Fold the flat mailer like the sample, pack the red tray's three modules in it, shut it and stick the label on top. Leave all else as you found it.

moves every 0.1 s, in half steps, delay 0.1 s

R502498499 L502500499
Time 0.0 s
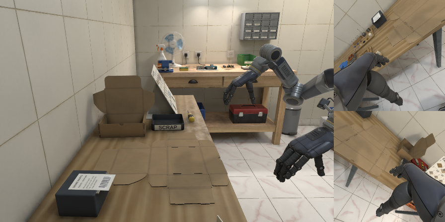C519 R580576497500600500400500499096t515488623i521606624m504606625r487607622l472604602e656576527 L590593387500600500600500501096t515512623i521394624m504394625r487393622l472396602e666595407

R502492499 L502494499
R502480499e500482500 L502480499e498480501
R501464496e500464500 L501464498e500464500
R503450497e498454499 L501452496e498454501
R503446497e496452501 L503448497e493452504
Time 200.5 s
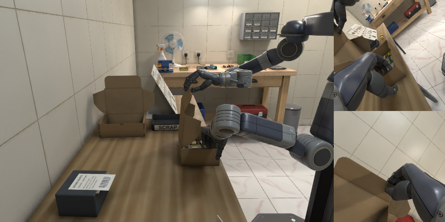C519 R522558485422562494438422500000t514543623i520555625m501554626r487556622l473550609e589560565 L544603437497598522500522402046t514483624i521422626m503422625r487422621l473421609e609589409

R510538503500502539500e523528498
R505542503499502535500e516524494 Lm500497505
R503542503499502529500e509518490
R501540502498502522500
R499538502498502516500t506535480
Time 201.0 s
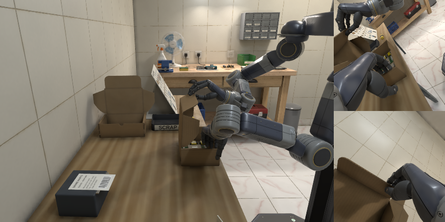C519 R526564485405531494469405499000t514543623i519555625m501554626r487555622l473550609e594566565 L544603437497598522500522402046t514483624i521422626m504422625r487422621l473421609e609589409

R498536501497502510500
R493534502
R491532502
R491524502t506538479i500480490r502493497
hold
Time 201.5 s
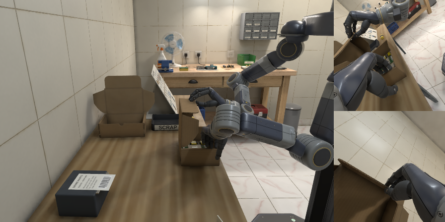C519 R527571485402521494479402500000t514541624i520553625m501555625r487553621l473550609e595569563 L544603437497598522500522402046t514483624i521422626m504422625r487422621l473421609e609589409

hold
hold
L496492499490488491500t501501500m500496505l500499500
L489452495491476487500
R496512501499500496500 L475432491493462486500m500499501
R499510502t505538478i499481490m504484492r500494497 L471432484496450484500m500502497
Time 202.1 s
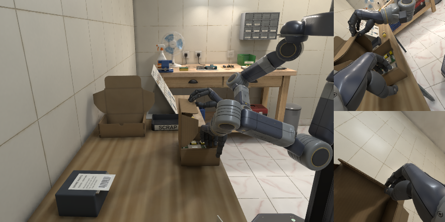C519 R526571485402520495480402500000t514541625i520553625m501555625r488553621l473550609e595569563 L543599437500598519510519402048t515484624i521422626m504419630r487422621l473420609e607589409

L468438479498444483500m500503496
L466444481501444482500m500502496
L463446484501444482500m500501498
L463446490498444483500
L463444509494444484500
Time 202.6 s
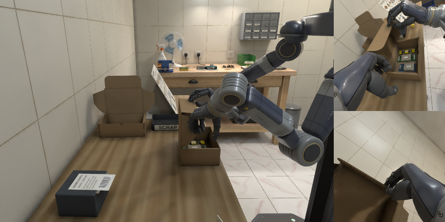C519 R526571485402520495480402500000t516541624i522553625m505555625r487553621l473550609e595569563 L534582432507598520558512420047t515484624i521422626m504422625r487422621l473420609e600584408

L459442529491444485500
L458440543489444487500
L457444553487444486500
L461456568486448490500
L469470585487452495500
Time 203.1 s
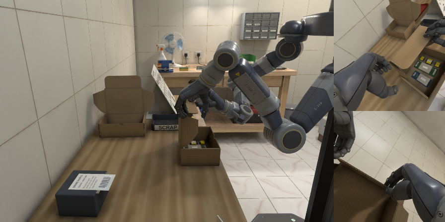C519 R526571485402520495480402500000t516541624i522553625m505555625r487553621l473550609e595569563 L523566440511598516592496460047t515484624i521422626m504422625r487422621l473420609e587575413

L482488599488460499500
L492504603487470501500
L494516600487476501500
L496524588490478497500
L500538554494486490500
